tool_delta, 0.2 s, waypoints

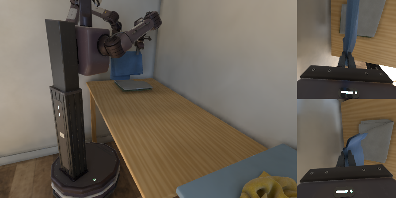R -82 219 1564, -15 88 45, 43 46 -78, 10. L -267 217 1467, -8 98 15, 47 17 -87, 7. Base. Camera 528, 4 39 92, 100 -9 0

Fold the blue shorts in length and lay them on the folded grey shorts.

R501498501500500500496 L501498501500500500499 B500500500
